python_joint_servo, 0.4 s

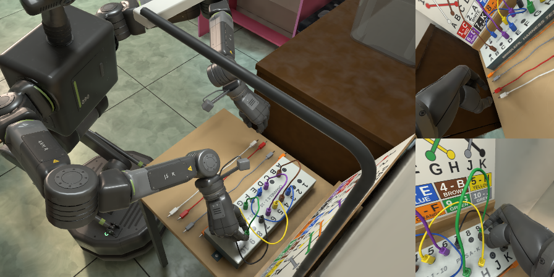R joints 110 28 -116 90 50 -77 153, 668 -189 69, 50 18 -85, 36 -93 1, 0, tips 16 37 124, 16 57 126, 6 45 62, -10 43 56, -22 41 51. L joints 111 36 -103 103 58 -69 54, 583 136 98, 8 25 -97, -96 29 0, 8, tips 15 -30 124, 16 -63 125, 6 -43 74, -10 -40 66, -21 -39 60. Torso joints 177. Base. Camera 714 -543 900, -24 57 -79, 92 39 0
right.servo_j([1.919, 0.492, -2.023, 1.566, 0.877, -1.352, 2.663])
right.gripper.move(0.000)
right.move_thumb(0.016, 0.037, 0.124)
right.move_index(0.016, 0.057, 0.126)
right.move_middle(0.006, 0.045, 0.062)
right.move_ring(-0.010, 0.043, 0.056)
right.move_little(-0.022, 0.041, 0.051)
left.servo_j([1.930, 0.620, -1.801, 1.803, 1.010, -1.212, 0.948])
left.gripper.move(0.008)
left.move_thumb(0.015, -0.030, 0.124)
left.move_index(0.016, -0.063, 0.125)
left.move_middle(0.006, -0.043, 0.074)
left.move_ring(-0.010, -0.040, 0.066)
left.move_little(-0.021, -0.039, 0.060)
torso.move(0.177)
base.move(0.000, 0.000, 0.000)

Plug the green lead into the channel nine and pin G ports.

right.servo_j([1.928, 0.495, -2.024, 1.571, 0.891, -1.355, 2.654])
right.move_thumb(0.018, 0.063, 0.113)
right.move_index(0.021, 0.030, 0.113)
right.move_middle(0.006, 0.045, 0.063)
left.servo_j([1.936, 0.623, -1.798, 1.810, 1.012, -1.218, 0.950])
left.gripper.move(0.009)
left.move_index(0.015, -0.063, 0.125)
torso.move(0.176)
